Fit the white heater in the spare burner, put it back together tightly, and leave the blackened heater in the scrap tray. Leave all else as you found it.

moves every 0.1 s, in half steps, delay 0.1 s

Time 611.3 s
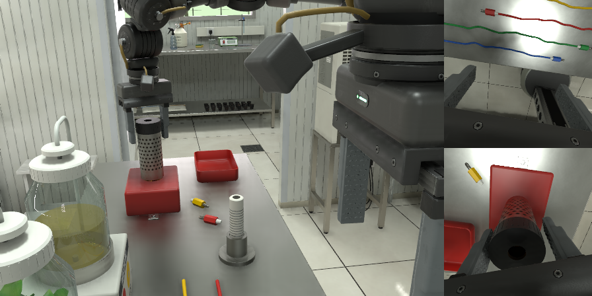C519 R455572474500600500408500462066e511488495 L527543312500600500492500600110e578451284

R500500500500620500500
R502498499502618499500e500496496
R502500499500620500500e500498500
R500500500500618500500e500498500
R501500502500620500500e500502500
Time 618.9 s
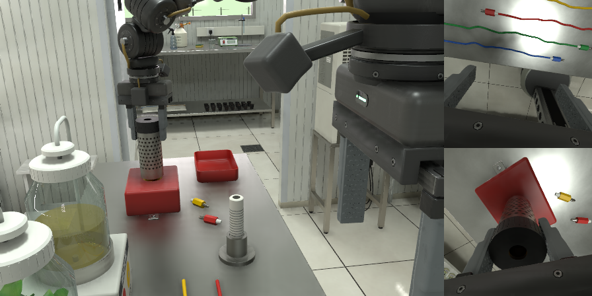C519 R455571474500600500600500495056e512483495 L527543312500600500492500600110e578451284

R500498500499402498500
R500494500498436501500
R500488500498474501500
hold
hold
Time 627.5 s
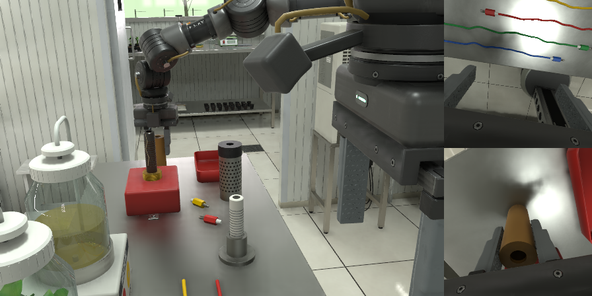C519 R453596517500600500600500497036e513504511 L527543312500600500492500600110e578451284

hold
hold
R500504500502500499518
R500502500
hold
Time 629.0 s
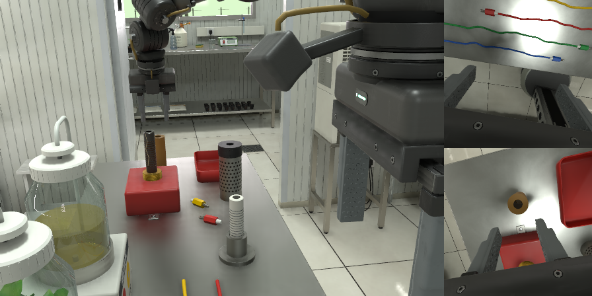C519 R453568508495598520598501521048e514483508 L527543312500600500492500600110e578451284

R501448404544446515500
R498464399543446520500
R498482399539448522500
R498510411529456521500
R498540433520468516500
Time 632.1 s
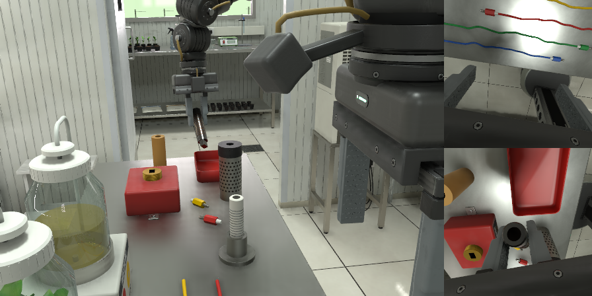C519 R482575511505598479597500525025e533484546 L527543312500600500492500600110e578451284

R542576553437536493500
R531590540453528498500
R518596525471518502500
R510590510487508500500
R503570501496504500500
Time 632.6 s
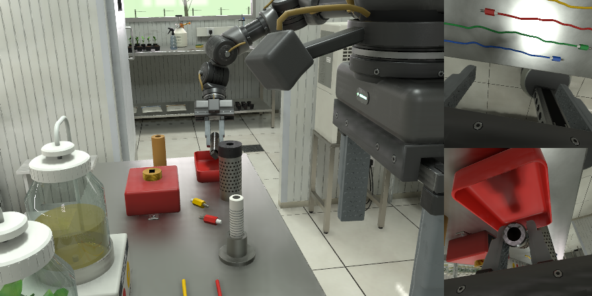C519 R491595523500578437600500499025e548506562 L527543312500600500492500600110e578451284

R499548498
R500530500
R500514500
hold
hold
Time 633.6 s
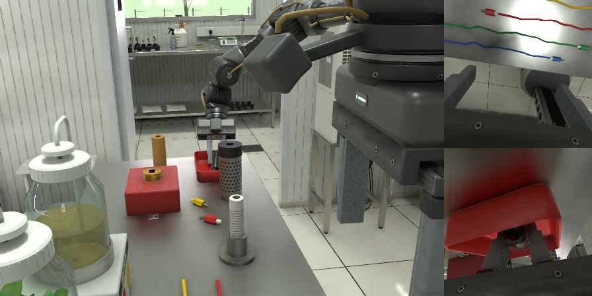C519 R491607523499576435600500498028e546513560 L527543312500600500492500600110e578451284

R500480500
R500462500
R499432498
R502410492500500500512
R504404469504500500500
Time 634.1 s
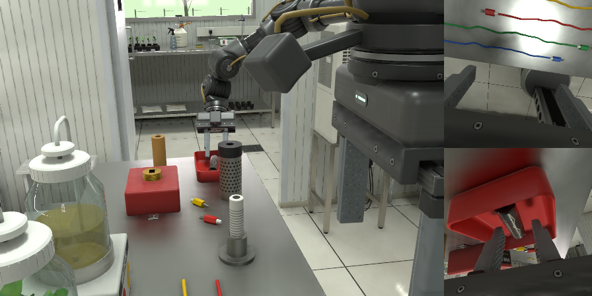C519 R491599523499577436600500498038e548509562 L527543312500600500492500600110e578451284

R506410443509498500500
R507426419515496499500
R509442407520496499500e484456491
R510454400522496499500
R511462397521496500500
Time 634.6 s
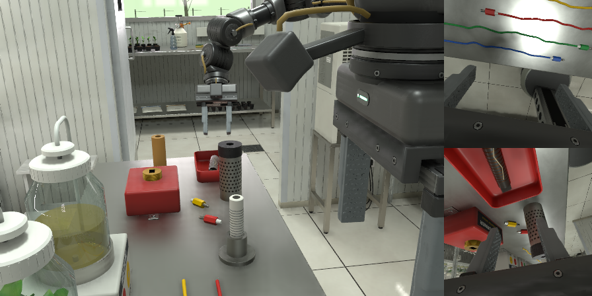C519 R493579508500583444600500500050e550497564 L527543312500600500492500600110e578451284

R511468394521496500500
R511470392521496500500
R511476392522496499500
R510480391522494499500
R511482390522494499500e424460400
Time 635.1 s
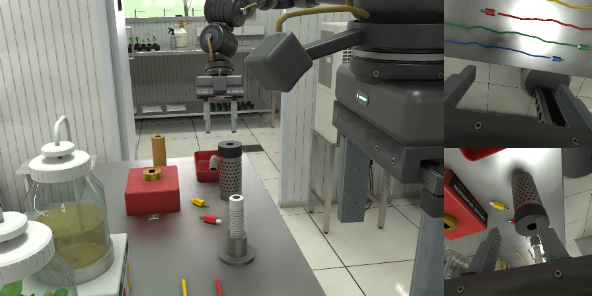C519 R496571482501592461600500503050e537489552 L527543312500600500492500600110e578451284

R511484390521496500500
R511488392522496502500
R512492391522496502500
R511494390522496502500
R511498390521496500500
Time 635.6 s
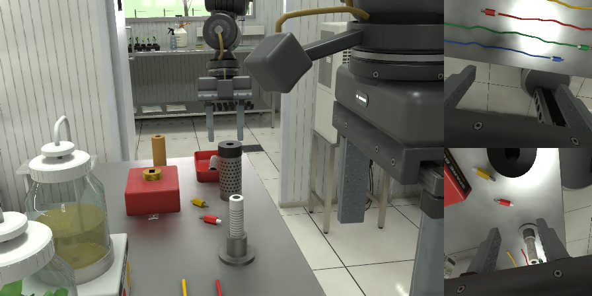C519 R499567454501598479600500507050e519481523 L527543312500600500492500600110e578451284

R511500390521496500500
R512506391522496502500e481484342
R510516395517496502500
R510524404513498502500
R508530430
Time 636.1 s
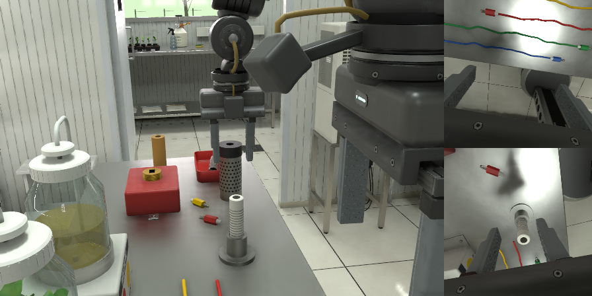C519 R502568426500600497599500510050e513477485 L527543312500600500492500600110e578451284

R504530461503500501500
R501520488
R499508498
hold
hold
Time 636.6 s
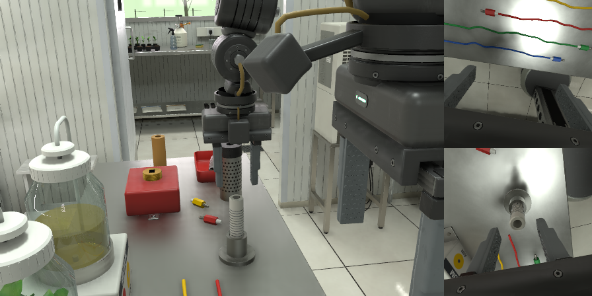C519 R503574416500600500599500510050e513481471 L527543312500600500492500600110e578451284

hold
R500512496
R499528494
R500552496
R499570498
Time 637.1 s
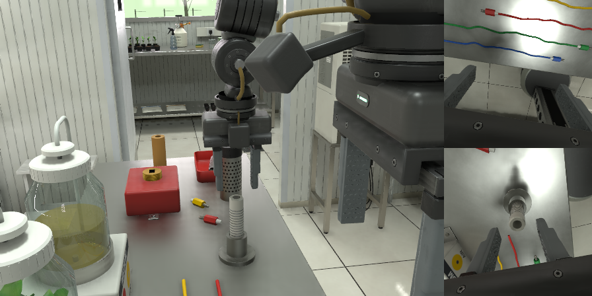C519 R504577415500600500599500510050e513483471 L527543312500600500492500600110e578451284

R500582500
R500578500
R500562500
R500540500498500501470
R500520500
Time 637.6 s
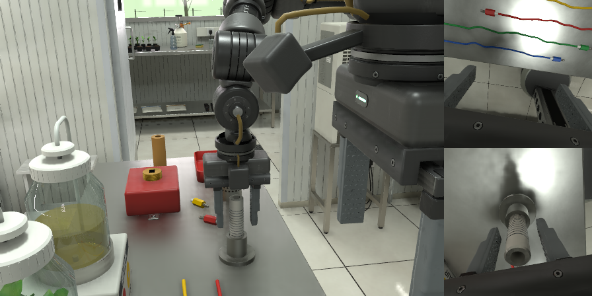C519 R503595415500600500599500510050e512496468 L527543312500600500492500600110e578451284

R501508502
hold
hold
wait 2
R500484500
R500466500
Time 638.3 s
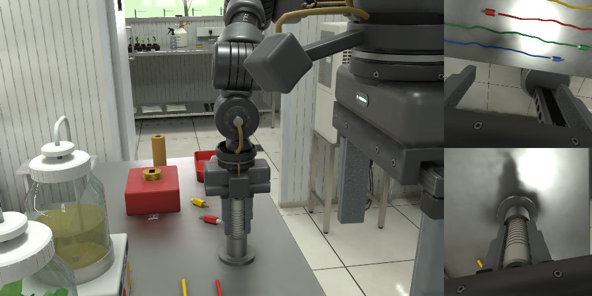C519 R503597415500600500599500510025e512498468 L527543312500600500492500600110e578451284

R498444501
R497428506
R479420525500508500500
R463426549502516499500
R446440569500526500500
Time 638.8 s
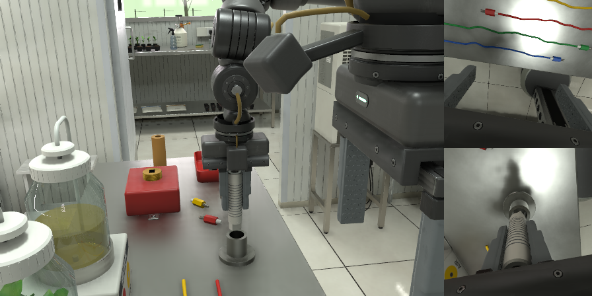C519 R502583417500600500600500509025e512488472 L527543312500600500492500600110e578451284

R439454580500530500500
R433464586500534500500
R432472589502534499500
R432478589500536500500
R432484589500536500500
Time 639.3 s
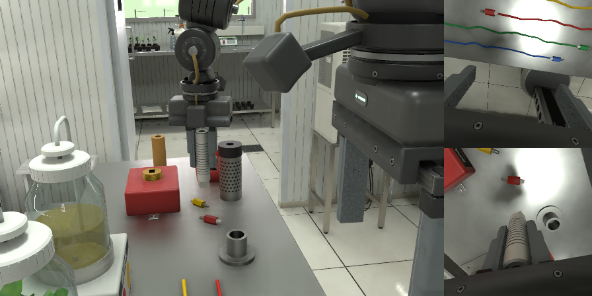C519 R486572436500600500598500483025e512482487 L527543312500600500492500600110e578451284

R430488590500534500500
R430494590500534500500
R429502588501534502500
R429508588501534502500
R435520582503528501500
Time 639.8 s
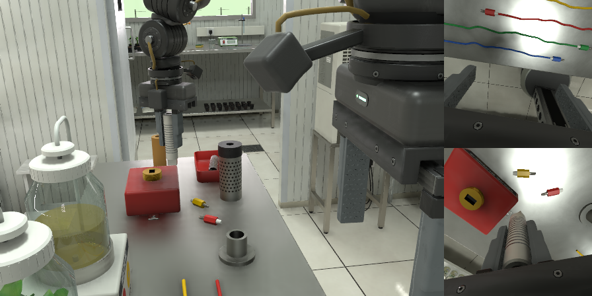C519 R468570459500600499588499453025e512483497 L527543312500600500492500600110e578451284

R441530577503524501500
R459536551501514502500
R478534527
R493520508
R498506501500500500500
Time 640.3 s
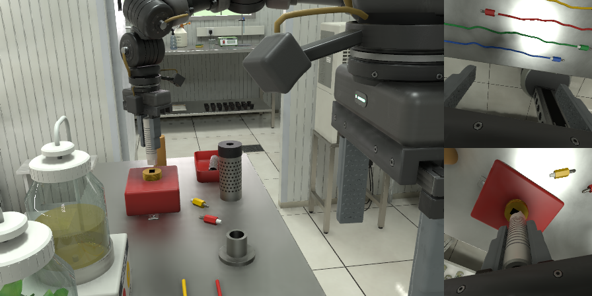C519 R455577474500600500579500439025e511490496 L527543312500600500492500600110e578451284

hold
hold
hold
R500500500500522500500
R502500499500564500500
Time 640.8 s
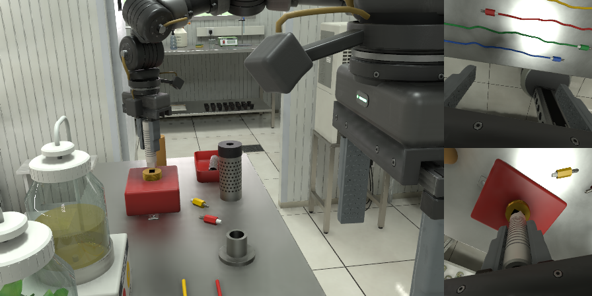C519 R455578474500600500579500439025e511491495 L527543312500600500492500600110e578451284

R503498501500596500500
R501498502502606499500e498502501
R500498500502608499500
R501500497500608500500e501498497
R502502499500588500500
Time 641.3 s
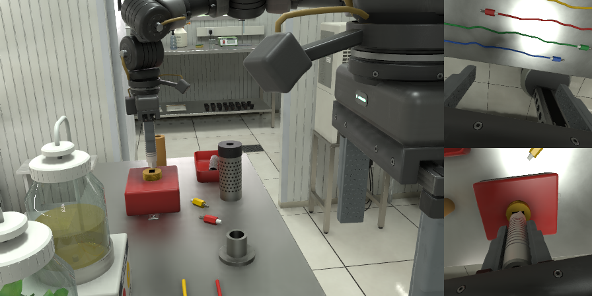C519 R455577474500600500516500401025e511493495 L527543312500600500492500600110e578451284

R501506502500552500500e501496502
R501510502500524500500
R500510500500512500500
R500508500
R500510500500502500500
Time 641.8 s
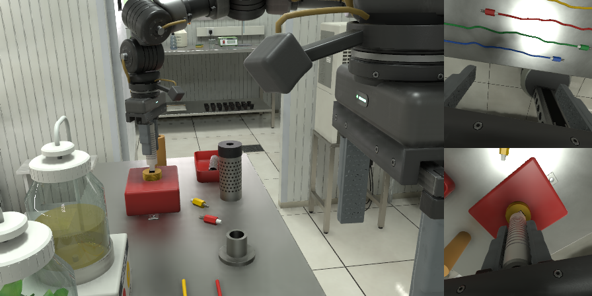C519 R455579474500600500472500404025e511493495 L527543312500600500492500600110e578451284

R500512500
R500512500
R502512499
R502512499
R502510499
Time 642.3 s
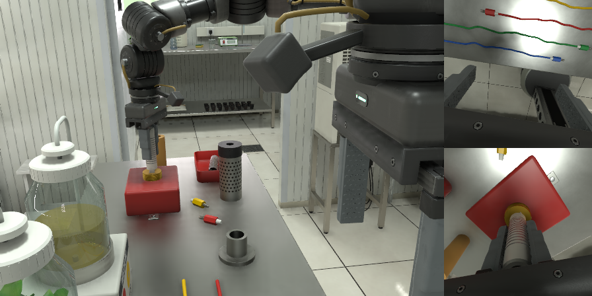C519 R455582474500600500471500404025e511495495 L527543312500600500492500600110e578451284

R502510499
hold
hold
R502502499500500500520
hold
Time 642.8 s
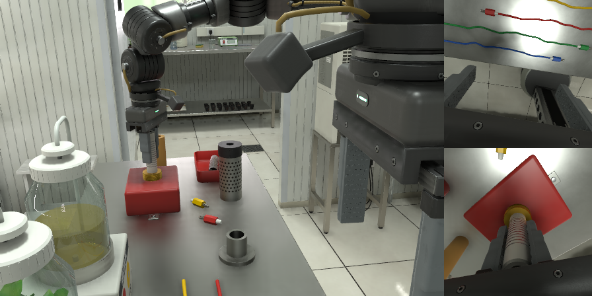C519 R455584474500600500471500404025e511497495 L527543312500600500492500600110e578451284

R502500499
R500496500
R501480502
R501462502
R500434500
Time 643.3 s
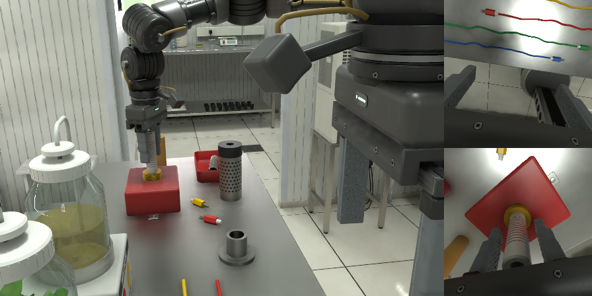C519 R455582474500600500471500404045e511496495 L527543312500600500492500600110e578451284

R499408503e507432501
R500392509500494500500e511416499
R501394520500486500515e514416501
R500420543499474498500e516438512
R497448567499466498500
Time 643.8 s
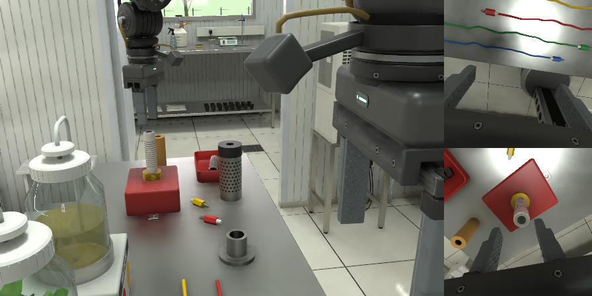C519 R455559477500600500477500403045e513479496 L527543312500600500492500600110e578451284

R495484584500462500500
R494508591500460500500
R496528590500460500500
R496536586500460500500
R497546579500460500500e498540535
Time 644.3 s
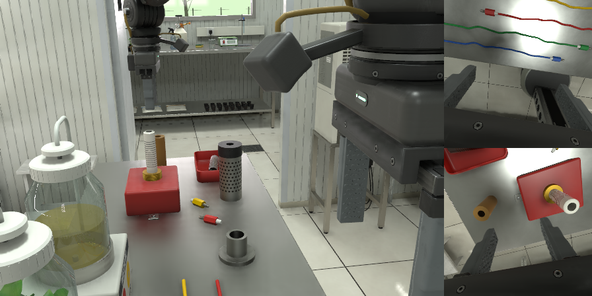C519 R454558498500600500511500401060e515475505 L527543312500600500492500600110e578451284

R497552574500462500500e496552531
R498562569500464500500e495556525
R496564561500466500500e494558519
R498558544501478502500e498552513
R501544522501490502500e500540504
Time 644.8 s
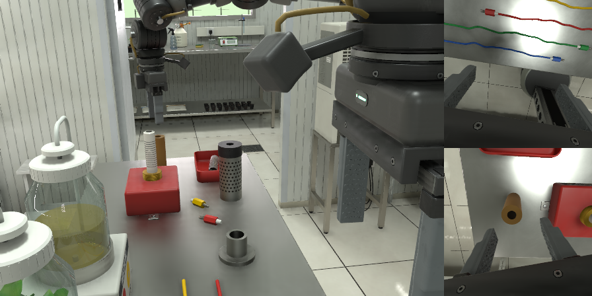C519 R453572515500600500541499409060e514487512 L527543312500600500492500600110e578451284

R501522506e501520502
Re500508500
R499500498500500500500
hold
hold
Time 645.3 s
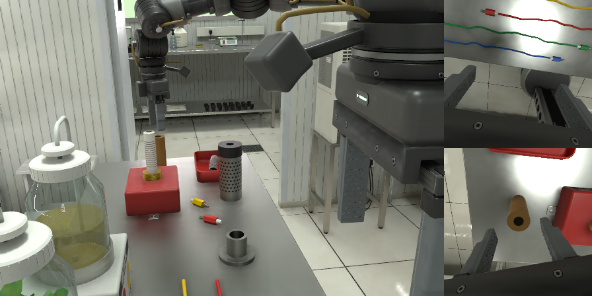C519 R453577517500600500544500410060e514493513 L527543312500600500492500600110e578451284

hold
R500516500
R502536499
R502566499
R499580498
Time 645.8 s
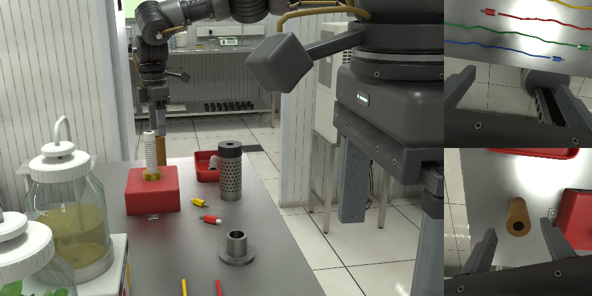C519 R453581517500600500544500410060e514495512 L527543312500600500492500600110e578451284

R500574500
R498550501500500500472
R500526500
hold
hold
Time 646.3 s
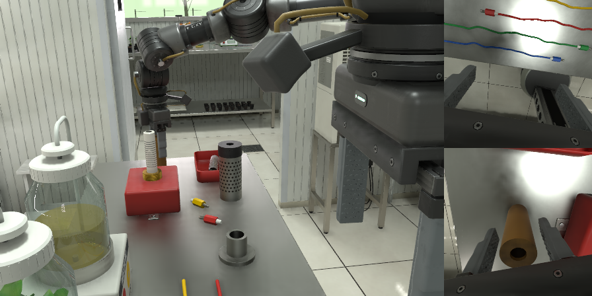C519 R453595516501600500544500410049e513507508 L527543312500600500492500600110e578451284

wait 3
R500500500
hold
hold
R500486500
R500468500
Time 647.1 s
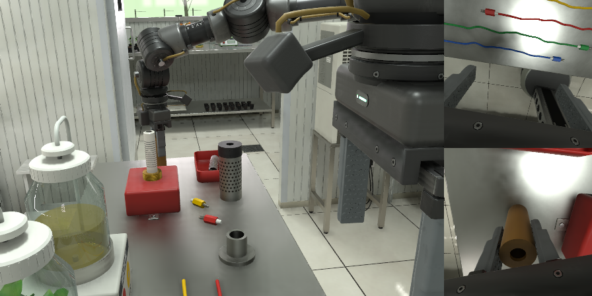C519 R453595517500600500544500410036e513507508 L527543312500600500492500600110e578451284

R501438493501496502500
R501416481500490500500
R503402462500480500500
R503404446500470500500
R504410435500466500500
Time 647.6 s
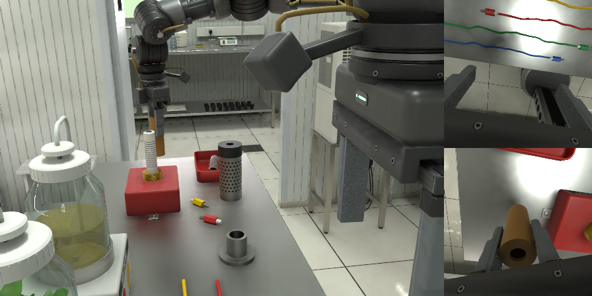C519 R453577512500600500552500415036e514494512 L527543312500600500492500600110e578451284

R503416430499466498500
R504422427499466498500
R503424421500466500500
R505430416500466500500
R506436413499468498500
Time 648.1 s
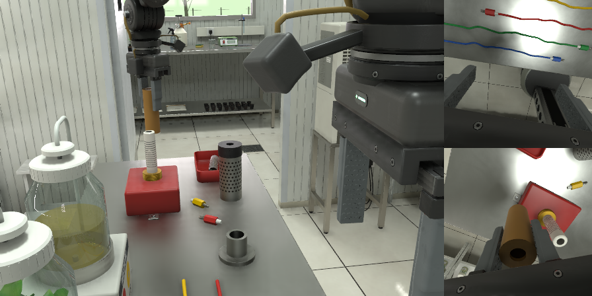C519 R454557493500600500575501434036e515477506 L527543312500600500492500600110e578451284

R505450416499472498500
R503464421500478500500
R502490444500488500500
R503508471500496500500
R502514490
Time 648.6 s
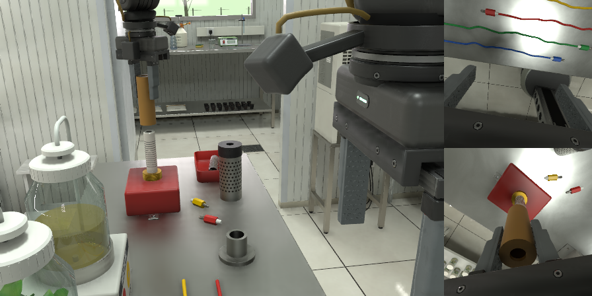C519 R455548475500600501586500449036e515470493 L527543312500600500492500600110e578451284

hold
hold
R500498500
hold
hold
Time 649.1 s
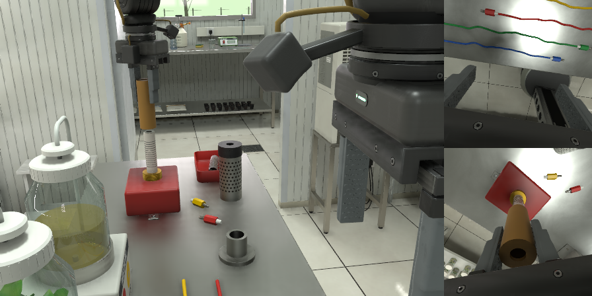C519 R455549474500600500586500449036e515471492 L527543312500600500492500600110e578451284

R500510500
R501522502
R501540502
R501554502
R500574500498500501500
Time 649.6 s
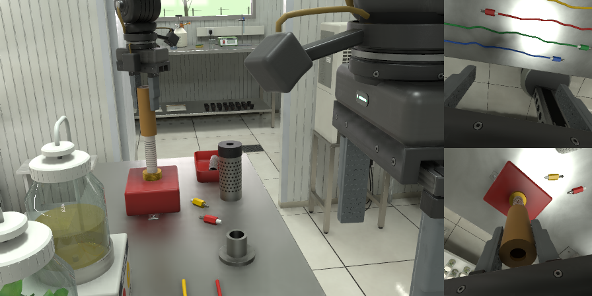C519 R455555474500600500586500449036e514473493 L527543312500600500492500600110e578451284

R500586500
R500580500
R500566500
R500544500
R502526499
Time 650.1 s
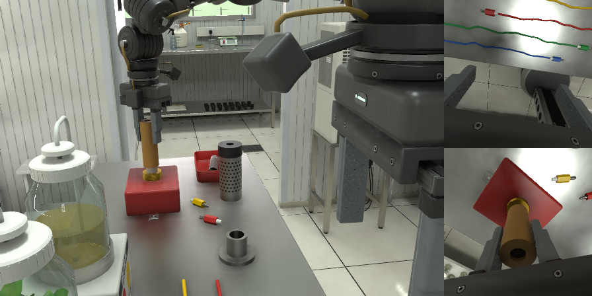C519 R455574474500600500586500449036e512485495 L527543312500600500492500600110e578451284

R502512499
hold
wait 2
R501498502500500500516
hold
R500496500
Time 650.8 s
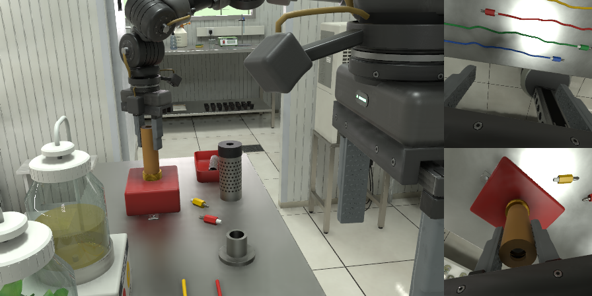C519 R455576474500600500586500450036e511487495 L527543312500600500492500600110e578451284

R500494500
R500484500
R500468500
R500440500
R504418500500498500528
